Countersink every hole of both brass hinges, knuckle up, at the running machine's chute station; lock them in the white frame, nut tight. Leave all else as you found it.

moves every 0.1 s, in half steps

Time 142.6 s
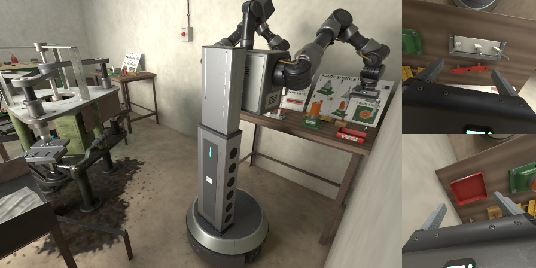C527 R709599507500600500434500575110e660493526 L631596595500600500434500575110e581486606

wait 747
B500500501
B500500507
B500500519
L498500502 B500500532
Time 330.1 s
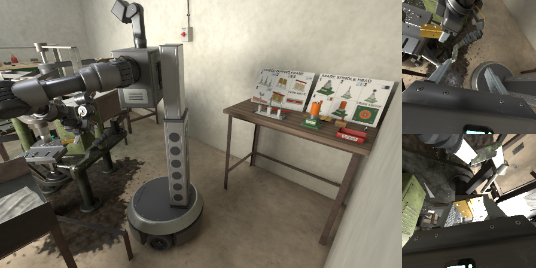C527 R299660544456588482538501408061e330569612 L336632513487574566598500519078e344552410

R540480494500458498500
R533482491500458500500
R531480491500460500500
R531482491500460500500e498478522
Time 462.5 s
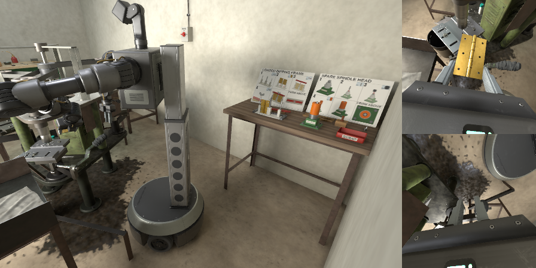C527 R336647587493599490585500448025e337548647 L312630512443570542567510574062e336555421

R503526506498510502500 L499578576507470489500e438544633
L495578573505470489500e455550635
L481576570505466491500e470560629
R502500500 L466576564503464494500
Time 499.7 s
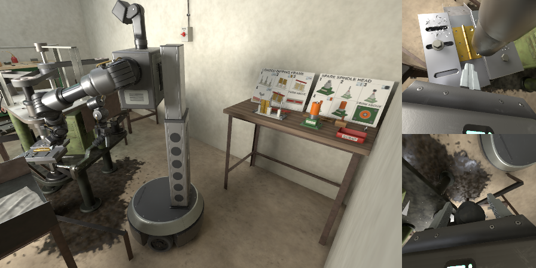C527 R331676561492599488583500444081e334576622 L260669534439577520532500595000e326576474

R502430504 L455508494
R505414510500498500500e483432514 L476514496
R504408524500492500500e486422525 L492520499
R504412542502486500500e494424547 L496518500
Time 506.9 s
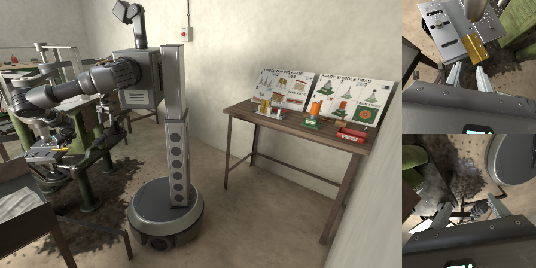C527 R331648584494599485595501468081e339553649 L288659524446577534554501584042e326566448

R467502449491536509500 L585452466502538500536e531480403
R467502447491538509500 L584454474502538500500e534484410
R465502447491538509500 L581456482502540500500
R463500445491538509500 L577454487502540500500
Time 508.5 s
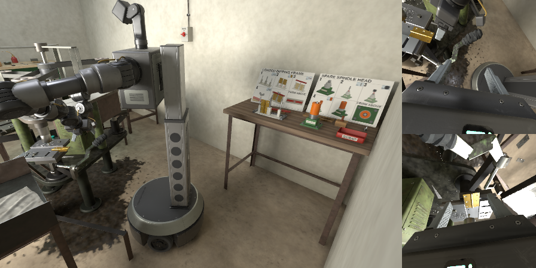C527 R295656543456589491521500402081e330568606 L336632512486574566598500520078e345552410

R436542480498518504500e509530445
R454530486500512504500
R477516494500506502500
hold
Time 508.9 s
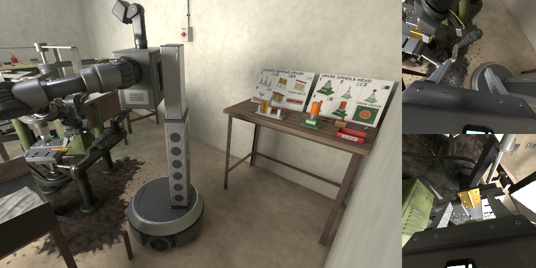C527 R286663540454589495511500401081e332573597 L336632513487574566598500520078e345552410

hold
hold
hold
hold
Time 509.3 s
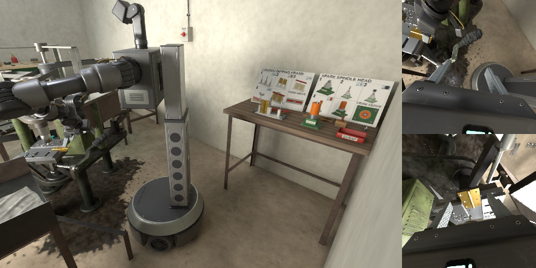C527 R285663540454589495511500401081e332573598 L336632513487574566598500520078e345552410

hold
hold
hold
hold
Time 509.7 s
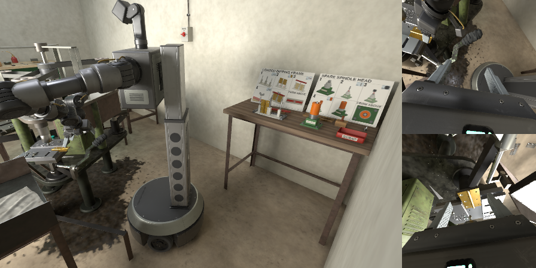C527 R285663540454589495511500401081e332573598 L336632513487574566598500520078e345552410

hold
hold
hold
hold
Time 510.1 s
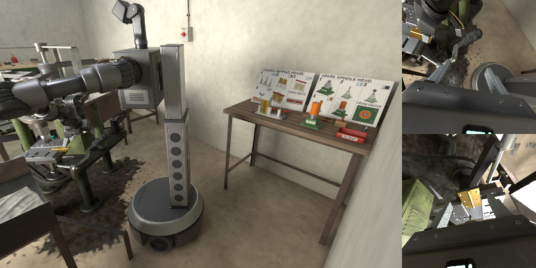C527 R285663540454589495511500401081e332573598 L336632513487574566598500520078e345552410

hold
hold
hold
hold
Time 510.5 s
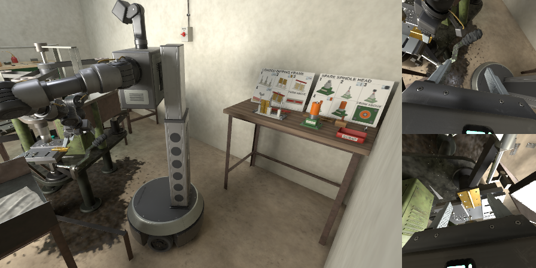C527 R285663540454589495511500401081e332573598 L336632513487574566598500520078e345552410

hold
R494512499500500502496
R486524499
R478538498500498500496
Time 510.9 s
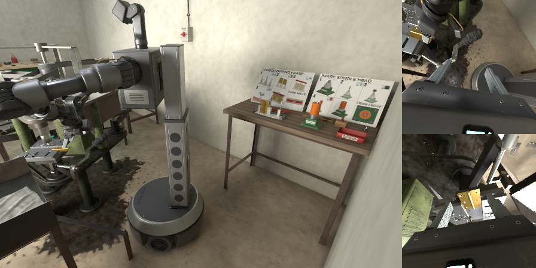C527 R284665540453588495511500401077e332574597 L336632513487574566598500520078e345552410

R476542498
R478538498
R484530500498500502500
R488522499
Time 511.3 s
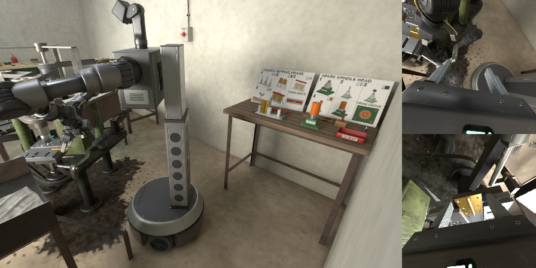C527 R280673540453588495512500401077e334579593 L336632513487574566598500520078e345552410

R490520501
R494512499
hold
hold
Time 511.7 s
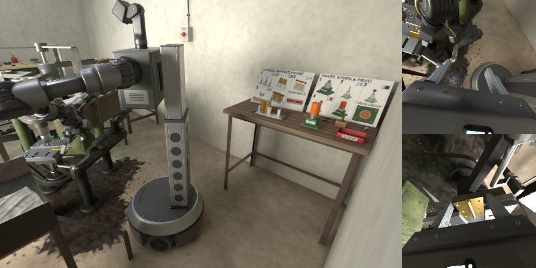C527 R278676540453588494511500401077e335581591 L336632513487574566598500520078e345552410

R500500500500498500496
hold
R500500502500500500496
R500498500500500500496
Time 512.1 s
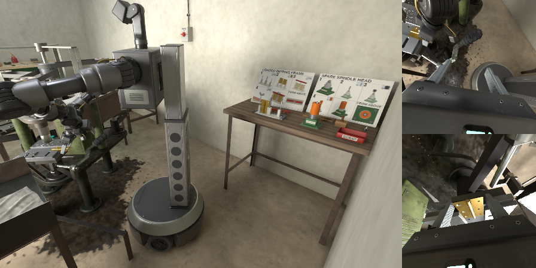C527 R278676540453588494512500401073e335581591 L336632513487574566598500520078e345552410

hold
R500500500500500500496
R500500500500500500496
hold
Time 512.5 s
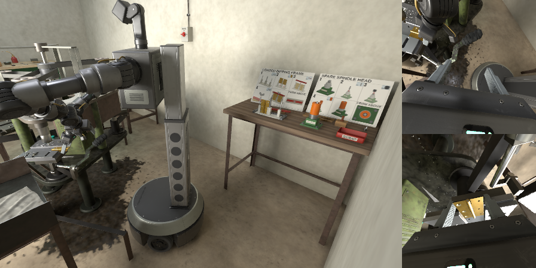C527 R278676540453588494512500401066e335581591 L336632513487574566598500520078e345552410

R500500500500500500496
hold
R500500500500500500496
hold
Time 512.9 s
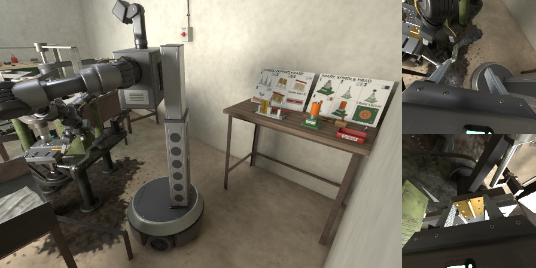C527 R278675540453588494512500401061e335581591 L336632513487574566598500520078e345552410

R502500500500500500496
R502500500500500500505
hold
hold
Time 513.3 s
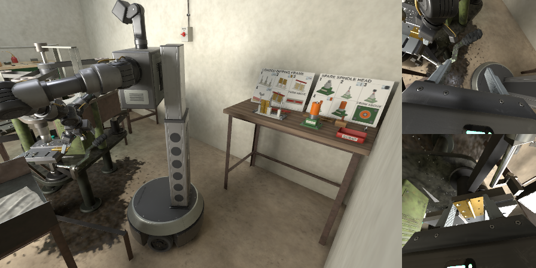C527 R278675539453588494512500401061e335581591 L336632513487574566598500520078e345552410

hold
hold
hold
hold
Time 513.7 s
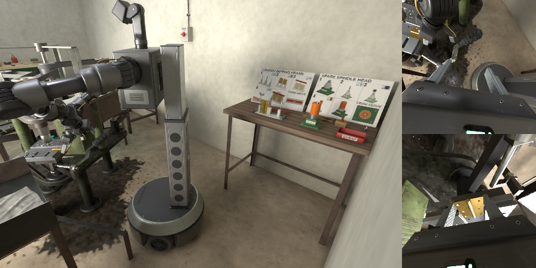C527 R278675539453588494512500401061e335581591 L336632513487574566598500520078e345552410

R502486500
R504470502e487474509
R510458503500498500500e484466522
R525456506500494500500
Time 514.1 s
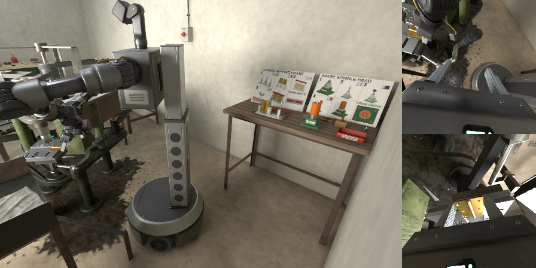C527 R279671540453588494513500401061e333577593 L336632513487574566598500520078e345552410

R545460510500486500500
R566464514500478500500
R584466516500470500500e491472573
R590464517500466500500e493468571
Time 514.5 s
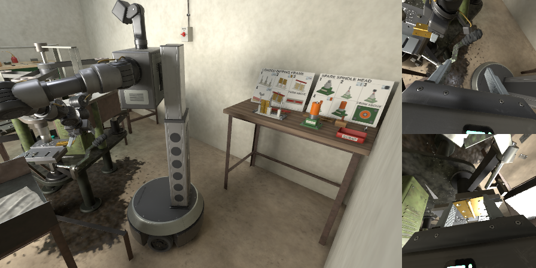C527 R291664542454588488526500403061e331572606 L336632513487574566598500520078e345552410

R577466511500462500500e496468559
R559474502500460500500e498474546
R542480494500458500500e499478534
R533482491500458500500e499478530
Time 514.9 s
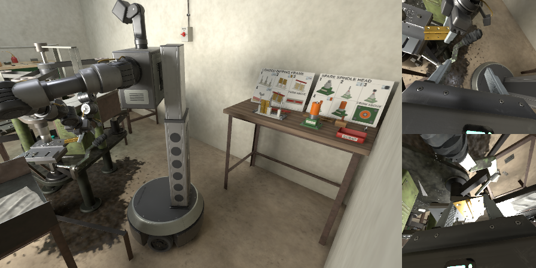C527 R304658543459588476551500414061e330566616 L336632513487574566598500520078e345552410

R531482491500458500500e499478526
R529480491500460500500
R531482491500460500500
R531480489500460500500
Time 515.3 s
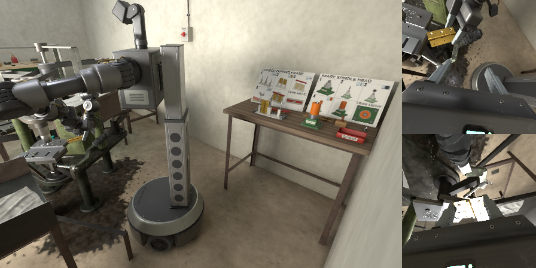C527 R310654541467588466573500431061e330562620 L336632513487574566598500520078e345552410

R531482491500458500500
R531482491498460500500
R531482493498460500500e499476510
R531480493500460500500e497472508
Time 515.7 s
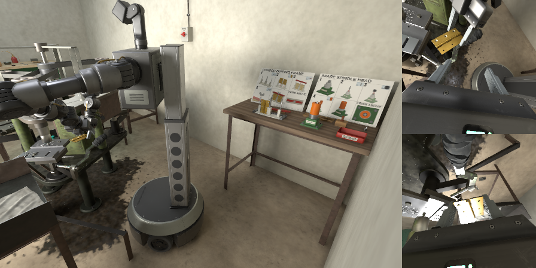C527 R316651539478588458589500454061e330559623 L336632513487574566598500520078e345552410

R531480493500458500500e498478502
R533482493500460498500e498480504
R531482493500460500500
R534482495500460500500
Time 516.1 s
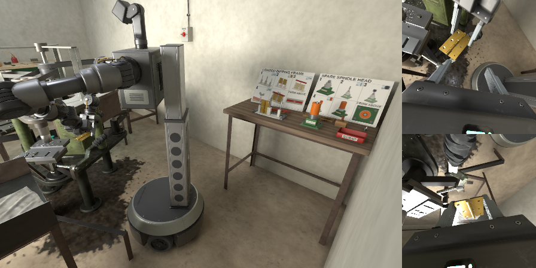C527 R322648538491588454598500481061e330554624 L336632513487574566598500520078e345552410

R532482495500460500500
R530482495500462500500
R528486495500466500500
R524488496500470500500
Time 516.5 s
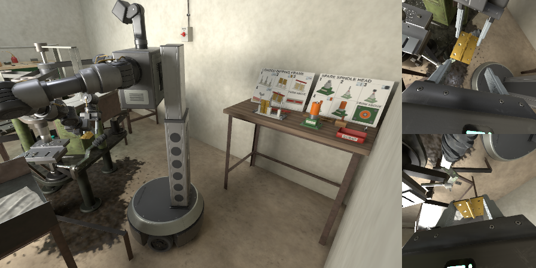C527 R329644537503588453600500507061e329550623 L336632513487574566598500520078e345552410

R518490498498478498500
R512492499498484498500
R506494499
hold
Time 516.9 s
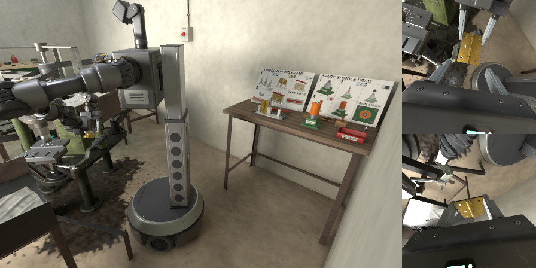C527 R331643537509588453598500519061e329549622 L336632513487574566598500520078e345552410

hold
hold
hold
hold
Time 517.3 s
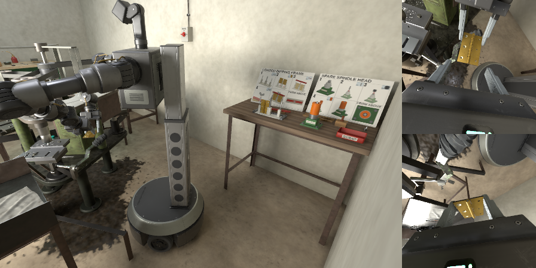C527 R331643537509588453598500519061e329549622 L336632513487574566598500520078e345552410

hold
hold
hold
hold
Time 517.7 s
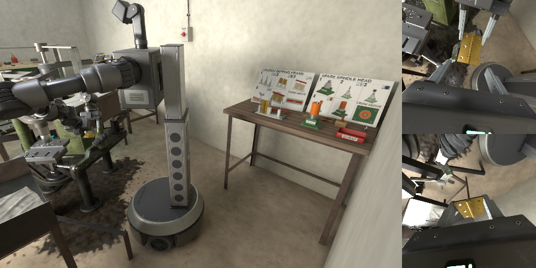C527 R331643537509588453598500519061e329549622 L336632513487574566598500520078e345552410

hold
hold
hold
hold
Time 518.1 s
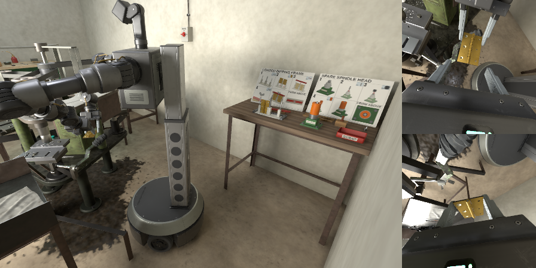C527 R331643537509588453598500519061e329549622 L336632513487574566598500520078e345552410

hold
R500500500500500500507 L499510510498502500497
L496520520
L493530531
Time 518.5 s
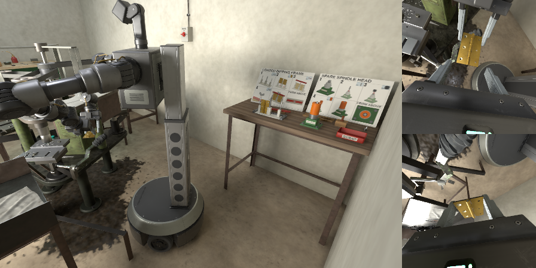C527 R331643537509588454598500519061e329549622 L336633514487575565598500519075e343553412

L491534533
L493532531
R502498500 L496526524500502500500
L496522518
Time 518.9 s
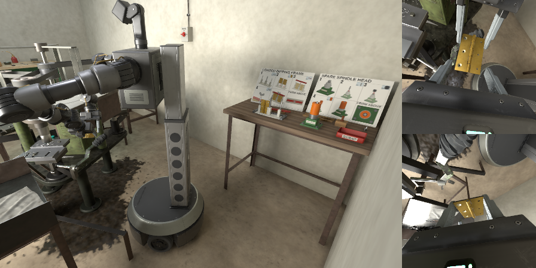C527 R331643537509588454598500519061e329549622 L334639520487575565598500519075e339559418

L498518516e490512517
L499512510e493508513
Le497502506
L500500500
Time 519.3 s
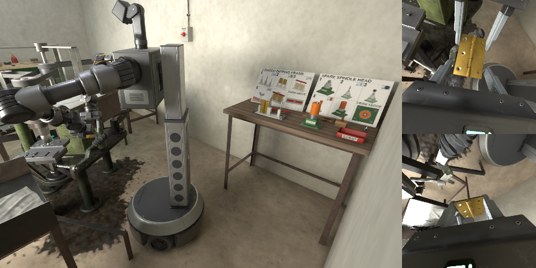C527 R331643537509588454598500519061e329549622 L334642523488575565598500518075e337561421

L500498500500500500497
hold
L500500500500500500497
hold
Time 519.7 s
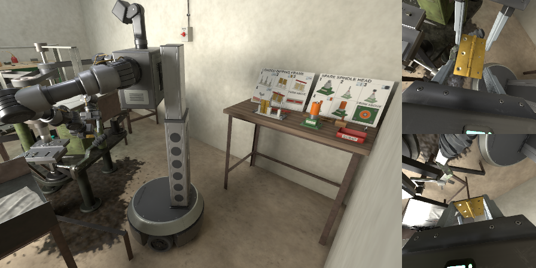C527 R331643537509588454598500519061e329549622 L334642523488575565598500518070e337560421

L500500500500500500497
hold
L500500500500500500497
hold
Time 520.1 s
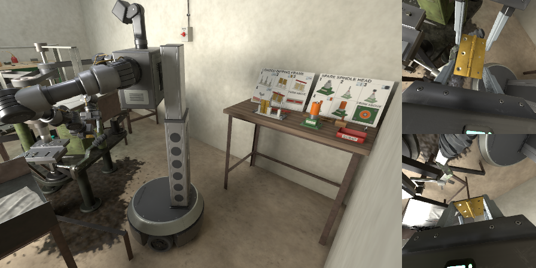C527 R331643537509588454598500519061e329549622 L334642522488575565598500518064e337560421

L502500500500500500497
hold
L500500500500500500497
hold
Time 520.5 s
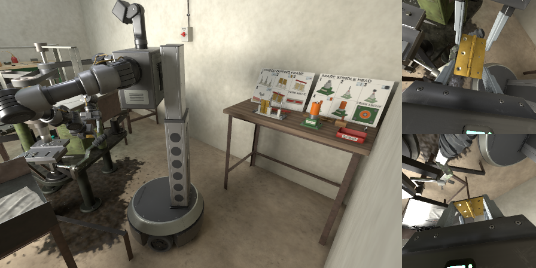C527 R331643537509588454598500519061e329549622 L334642522488575565598500518062e337561421

hold
hold
hold
L502498498
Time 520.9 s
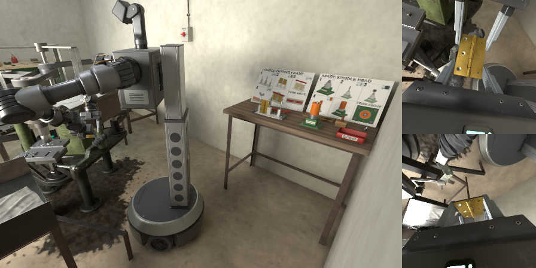C527 R331643537509588454598500519061e329549622 L334642522488575565598500518062e337561421

L502498496
L502500496
hold
hold
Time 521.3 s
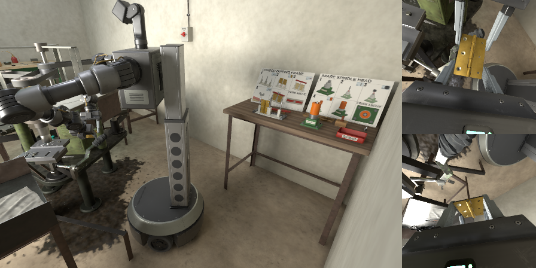C527 R331643536509588453598500519061e329549622 L334642522488575566598500518062e338561420

hold
hold
hold
hold
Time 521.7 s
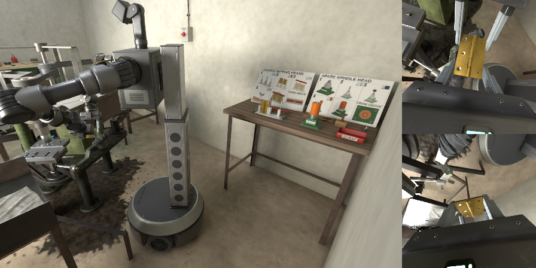C527 R331643536509588453598500519061e329549622 L334642522488575566598500518062e338561420

R500500502500500500517
hold
hold
hold
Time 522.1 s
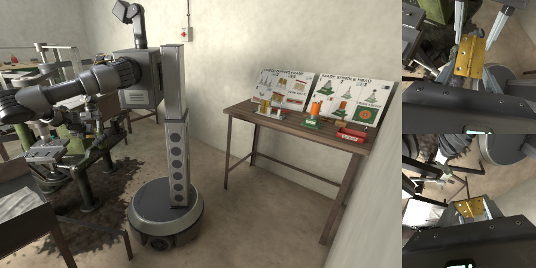C527 R331643536509588453598500519061e329549622 L334642522488575566598500518062e338561420

hold
hold
hold
hold
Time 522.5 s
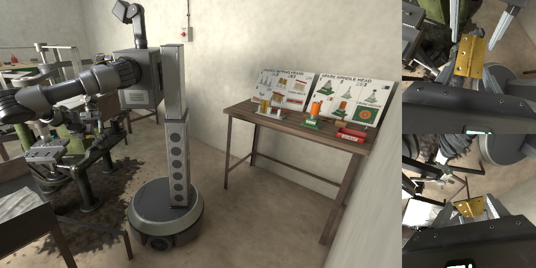C527 R331643537509588453598500519078e329549622 L334643522488575565598500518062e338561420

hold
hold
L500498500
hold
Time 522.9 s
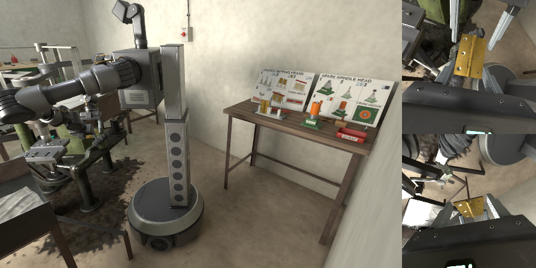C527 R331643537509588453598500519078e329549622 L334643522488575565598500518062e338560420

hold
hold
hold
L500498500500500500496
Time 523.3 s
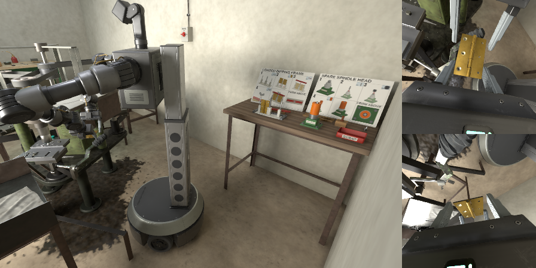C527 R331643537509588453598500519078e329549622 L334642522488575565598500518062e338560420

R500496502
R499482510e501480508
R496466522e502462518
R496460545504508500500e507456535 Le500500500
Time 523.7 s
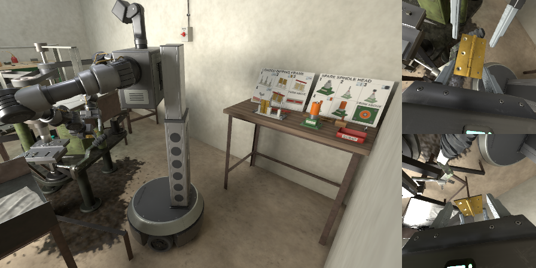C527 R331640538509588453598500519078e329545624 L334642522488575565598500518062e338560421

R500466562510520499500 L500500502502498500500
R505488574514528499500 L492502505502492502505
R509514575516534496500 L483508510500484502500
R511530575516536496500 L471514515500474500500
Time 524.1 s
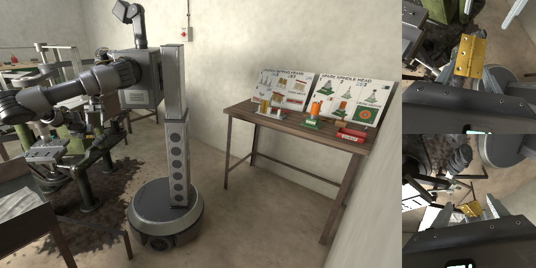C527 R332637552503591459600498502078e331541633 L333643523484575565597501523062e338562421

R511532575518538496500 L460516520500464500500
R511530577518538496500e508502523 L456518522500458500500
R513528575518538496500e508502521 L454520523500458500500
R511528577518538496500e508502521 L454520523502458500500
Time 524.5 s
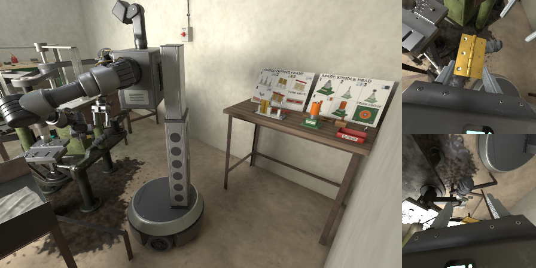C527 R334643567496596471597497475078e334542639 L324647527468575558588500548062e335567428

R513530575518536496500e511518527 L454520523502458502500
R513530573518536496500e513530531 L456520520500458502500
R513526569516534496500e513524527 L456520520500458502500e482524560
R510522557512528497500 L454522521500456500500
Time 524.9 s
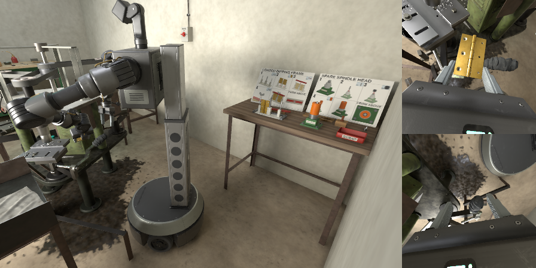C527 R336649581493598483588498452078e336546645 L315651531453574547571500571062e332573438

R506514540510518499500 L452524521500458500500
R504508520506510499500 L450526519500458500500
L451530517500458500500
L449532517500456502500
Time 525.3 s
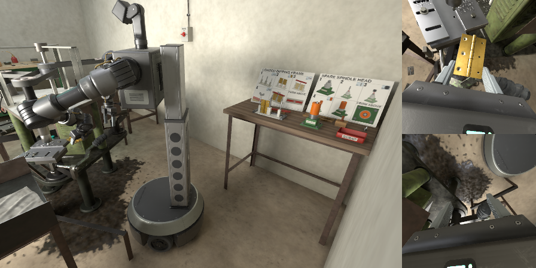C527 R337651587492599488583500444078e337547646 L305657535441575531547500588062e330580451

L450534519500458502500
L448536519500458500500
L451532515500462500500
L463526512498470500500
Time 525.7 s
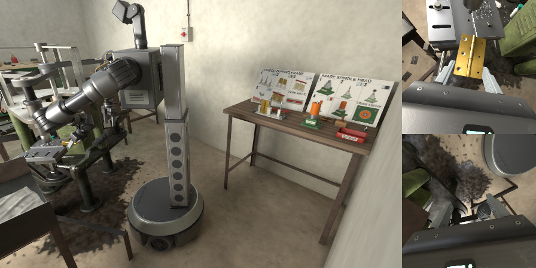C527 R337651587492599488583500444078e337547646 L294664538435575514520500598061e333590463

L475518508498478502500
L488510503
hold
L500498500500500500500
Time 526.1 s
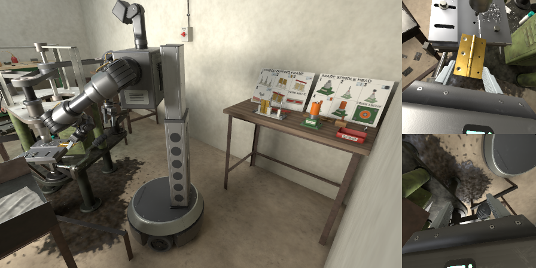C527 R337651587492599488583500444078e337547646 L291667539433574506510501599061e334594469

L500498500
hold
hold
hold
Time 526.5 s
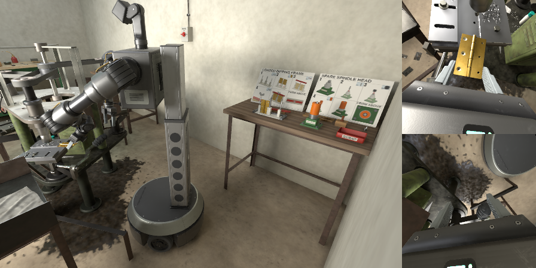C527 R337651587492599488583500444078e337547646 L291667539434575506510501599061e334594469

hold
hold
hold
hold
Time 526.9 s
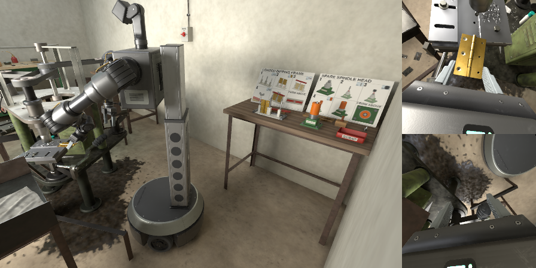C527 R337651587492599488583500444078e337547646 L291667539434575506510501599061e334594469

hold
hold
hold
hold
